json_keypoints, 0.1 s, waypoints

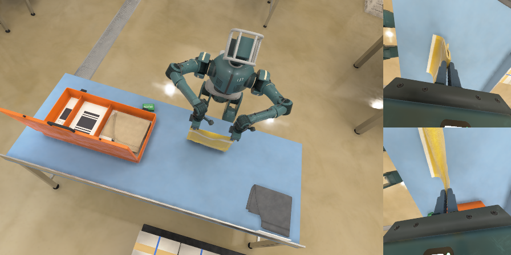R 511 -136 312, 0 0 -100, 100 3 0, 4. L 507 108 312, 0 -1 -100, 100 2 0, 6. Base. Camera 1257 -141 1599, -50 -1 -87, -26 96 14
{"right": {"points": [510.2, -135.8, 432.3, 498.5, -136.6, 312.3, 522.6, -135.9, 312.3]}, "left": {"points": [506.4, 109.0, 432.0, 519.5, 108.4, 312.1, 493.7, 107.8, 312.0]}, "base": [0.0, 0.0, 0.000]}

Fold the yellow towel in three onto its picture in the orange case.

{"right": {"points": [511.7, -133.6, 455.6, 501.4, -135.2, 335.6, 522.9, -134.0, 335.6]}, "left": {"points": [501.0, 108.6, 454.5, 514.9, 107.2, 334.5, 487.5, 108.1, 334.4]}, "base": [-0.7, 0.0, 0.000]}
